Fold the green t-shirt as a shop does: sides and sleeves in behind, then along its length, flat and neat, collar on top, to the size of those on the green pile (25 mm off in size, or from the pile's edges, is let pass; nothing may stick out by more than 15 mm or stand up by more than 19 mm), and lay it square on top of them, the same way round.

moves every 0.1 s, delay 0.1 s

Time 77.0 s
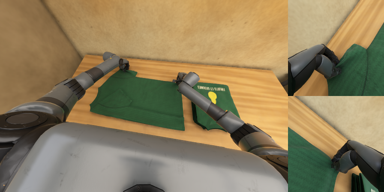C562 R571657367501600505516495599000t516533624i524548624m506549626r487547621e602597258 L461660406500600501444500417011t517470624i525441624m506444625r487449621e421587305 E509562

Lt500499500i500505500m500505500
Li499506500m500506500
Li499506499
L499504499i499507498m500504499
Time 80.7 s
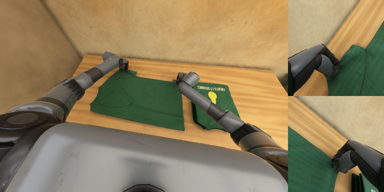C562 R571657367501600505516495599000t516533624i524548624m506549626r487547621e602597258 L461660405500600501444501417000t516466624i524450625m506450625r487452621e421587304 E509562

L499490498
L498489498501499499500
L499489498501499499500
L499490498501500499500
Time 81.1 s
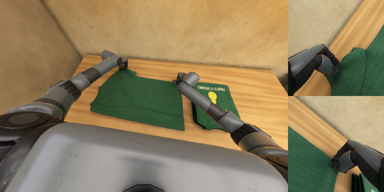C562 R571657367501600505516495599000t516533624i524548624m506549626r487547621e602597258 L461655404502600502445503417000t516466624i524450625m506450625r487452621e417587302 E509562

L499491499501500499500
L500494499
hold
hold
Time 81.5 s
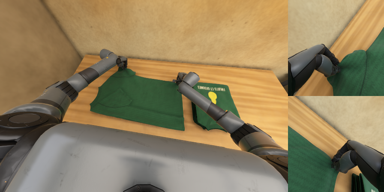C562 R571657367501600505516495599000t516533624i524548624m506549626r487547621e602597258 L461652404503600504445504417000t516466624i524450625m506450625r487452621e415587301 E509562

hold
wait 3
R500495497502500500500 L499493495501498499500
R499490494504500500500 L498487491503496499500
R498488492504500499500 L497485488503495499500
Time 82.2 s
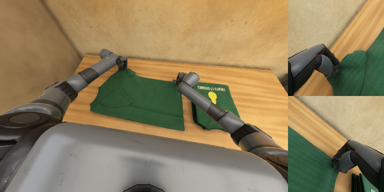C562 R571656366501600506516494599000t516533624i524548624m506549626r487547621e603597256 L461651403503600504446505416000t516466624i524450625m506450625r487452621e413587299 E509562

R498489492504499499500 L497485487503495498500
R498490492504500500500 L497487486503496498500
R499492491504500500500 L497488487503496498500
R499492491504500499500 L498489486503495498500
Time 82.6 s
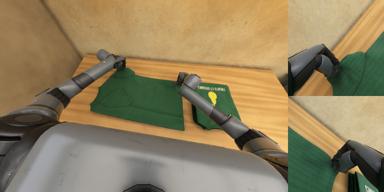C562 R570651363502599512516488598000t516533624i524548624m506549626r487547621e605598252 L459645398505599509452511413000t516466624i524450625m506450626r487452621e406588292 E509562

R498492490504500499500 L497489485503495499500
R497492489504500500500 L497490484503496499500
R498493489504500500500 L497491484503496498500
R498494489505500499500 L497492483503495499500
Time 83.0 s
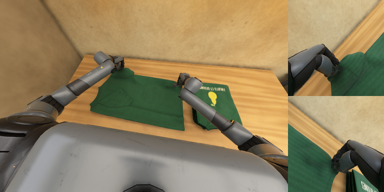C562 R570648359503598518515481597000t516533624i524548624m506549626r487547621e606598246 L458640391506599515459516410000t516466624i524450625m506450626r487452621e401590284 E509562

R498494488505500499500 L497493482504494499500
R497494486505500500500 L497493480504493499500
R497494485506500499500e503500482 L496492479504493499500
R497494484506500499500 L496493479504494499500t507458478
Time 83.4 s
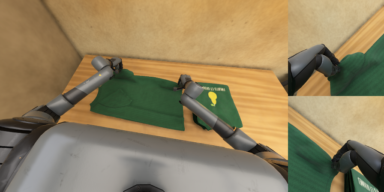C562 R569645354504597526515474595000t516534624i524548624m506549626r487547621e606599239 L457636384507598521468522408000t515466624i524450625m506450626r487452621e399594274 E509562

R497495484505500499500 L497494478504494499500
R497496484505500499500 L497495478505494499500
R497497484505500499500 L496496478505494499500i498525487
R497497484505500500500 L496497478504494498500
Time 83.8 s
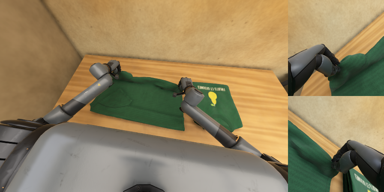C562 R567642347506594534515466593000t516534624i524549624m506550626r487547621e607599230 L455633374506596528477529407000t515466624i524450625m506450626r487452621e398598262 E509562

R497499484505500500500 L496498479504494499500
R497500484505500499500 L497500479504494500500
R497501485505500499500 L497502479503495500500
R497502486505500499500 L496504478503495500500e507504471
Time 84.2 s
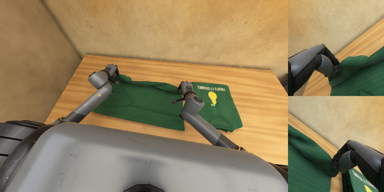C562 R566641340507591541514458590000t516534624i524549624m506550626r487547621e605600221 L453632365505593535486535408000t515466624i524450625m506450626r487452621e401602249 E509562

R497503485505500499500 L496505478504495500500e509504470
R497504485504500500500e495499483 L497506478504495500500
R497505485504500500500e495498484 L497507478503495499500
R498505486505500499500 L497507479503495499500
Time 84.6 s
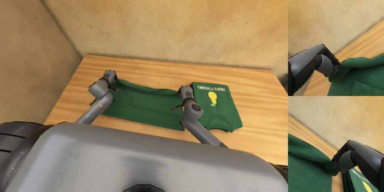C562 R565642334508588547514452587000t516534624i524549624m506550626r487547621e602600213 L451634356502591541494541409000t515466624i524450625m506450626r487452621e405604236 E509562

R498505487505500499500 L497508480504495500500
R498505488504500500500 L497508481504495500500
R498505488504500500500 L497508483503496500500
R498505489504500499500 L498509484503496500500t508458478
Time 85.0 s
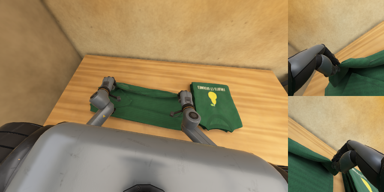C562 R564645328509584553513446583000t516534624i524549624m506550626r487547621e599600206 L450637347499589546501546411000t515466624i524450625m506450626r487452621e414606222 E509562

R498506491 L498509485502496500500
R498506491502500500500 L499510486502497500500
R498506491502500500500 L499511487502497500500
R499507492502500500500 L498511487502496500500e523498483
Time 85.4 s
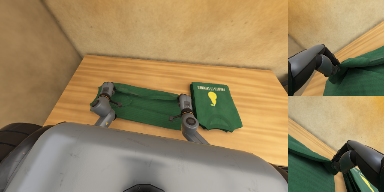C562 R563647324509582557513442581000t516534624i524549624m506550626r487547621e597600201 L449641341497587549506549413000t515465624i524450625m506449626r487452621e423605212 E509562

R499507493502500500500 L498511488503496500500e518497486
R499507493502500500500 L498512489503497500500e512496489
R498507493502499500500 L498512491502497500500e506496492
L499508495
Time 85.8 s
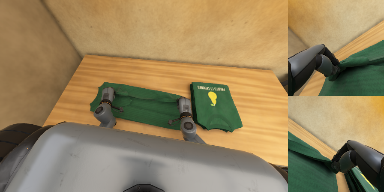C562 R562650321510580560513440579000t516534624i524549624m506550626r487547621e596599199 L448645335494585552511552415000t515465624i524450625m506449626r487452621e431604205 E509562

R500501499501500500500
hold
hold
hold
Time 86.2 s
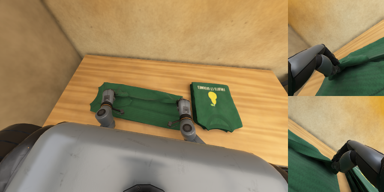C562 R562651320509579561512438578000t516534624i524549624m506550626r487547621e597598199 L447648334493585553512553416000t515465624i524450625m506449626r487452621e432603204 E509562

R500500500
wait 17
R500502501 L500503498e498499499
R501505502 L499505495501499500500e496498498
R501506503501500499500 L499506495e493497498
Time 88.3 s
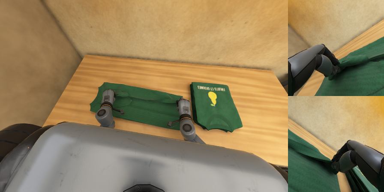C562 R562652320509579561512438578000t516534624i524549624m506550626r487547621e597598199 L447648334493585553512553416000t515465624i524450625m506449626r487452621e432603204 E509562

R500505503 L499507495501499501500e492497499
R500505503501501500500 L499507495
R501506503 L499506495501500500500
R501506503 L499506495
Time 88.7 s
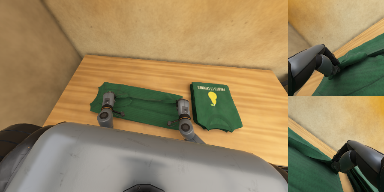C562 R562654321510578562513437577000t516534624i524549624m506550626r487547621e597600201 L447651331491584554513555417000t514465624i524450625m506449626r487452621e429602203 E509562

R500506502501500500500 L499506495501499500500
R500505502 L499506495
R501505502 L499506495501499500500
hold
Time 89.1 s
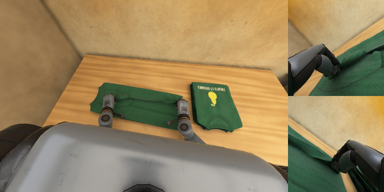C562 R563657323510577563513436576000t516534624i524549624m506550626r487547621e596601203 L446654329491583555514556418000t514465624i524450625m506449626r487452621e427601203 E509562

R500501501 L500501499
hold
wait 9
R500499500
R500499499t505535483i498481490m500490493r500503501 Lt507464483i498519490m500511493r500498500
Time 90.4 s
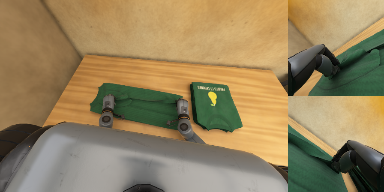C562 R563657323510577563513436576000t516534624i524549624m506550626r487547621e596601204 L446654329491583555514556418000t514465624i524450625m506449626r487452621e426600203 E509562

R500499499501500500500t502516494i500500499m500503498r499511501 Lt504484494i500501498m500498497r499492500
R499498498t501498499i501510499m500513500r499515501 L500499500t503503500i501487500m500487499r498480502
R499498498t501492500i502517500m500513500r498517501 Lt502510501i502483501m500486499r499486500
R499498498t501488501i502518499m500515499r499510499 Lt502513501i501485499m500487499r499492499
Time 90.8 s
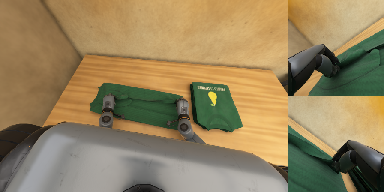C562 R563657322510577563513436576001t516536622i524553624m506555625r487557622e597601203 L446654329491583555514556418003t516463623i524445625m506443625r487443622e426600203 E509562

R500499497t500492501i501511500m500507499 L500500499t500508500i501493499m500494499r500496499
R500499497t500497501i500503501m500503500 Lt500502500i500499499m500499500
R499499497i500499501 L500499499i500501500r500498500
R499499496t500501500 L500499498499500500500
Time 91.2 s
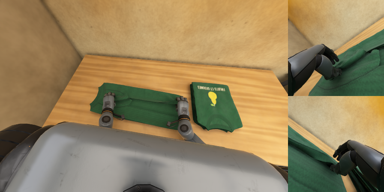C562 R563656321510577563513436576026t517526624i526569624m506568624r486567621e597600202 L446654329491583555514556418026t517474623i525431624m506432624r486433621e426600203 E509562

R499499495i500499500 L500500497i500501500
R499499493i500499500 L501500495
R499499491 L501500492
R498500490 L501500490
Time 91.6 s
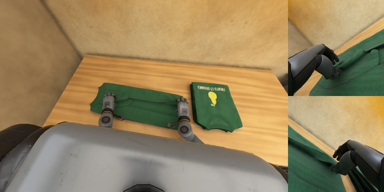C562 R562656319510577563513436576024t517527624i525567625m506568625r486567621e597599201 L447654327491583555514555418025t517474624i525433624m506433625r486433621e427600202 E509562

R498500489499500500500 L502499488499500500500
R498499488 L502499488
R499499488 L502500489
R498499489499500500500 L502500490499500500500
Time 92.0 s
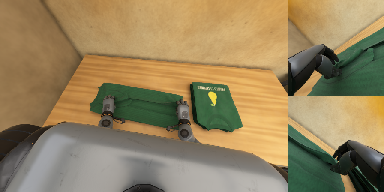C562 R561655314510577563513436576024t517527624i525567625m506568625r486567621e597597198 L447654322490584554514555417025t517474624i525433624m506433625r486433621e426596198 E509562

R498498490496500500500 L502498491495500499500
R499495491494500501500 L501496494493500498500
R499492491492500501500 L500492495492500499500
R499489491492500501500 L501490495492500499500
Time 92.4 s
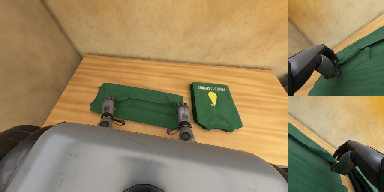C562 R561654309510580559513441579024t517527624i525567625m506568625r486567621e597594193 L448653318492587549515549414025t517474624i525433624m506433625r486433621e430594194 E509562

R498487491492500501500 L501488496492500499500
R498485492493500501500 L501488496492500499500
R498483493493500501500 L501488496491500499500
R499484493493500501500 L501487496492500499500
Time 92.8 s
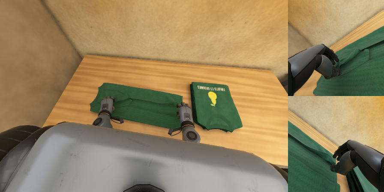C562 R560649305508587548514451586024t517527624i525567625m506568625r486567621e596591188 L448648316494592538516538409025t517474624i525433624m506433625r486433621e430593193 E509562

R499491495495500501500 L501491498495500499500
R500497498
L500500500
hold
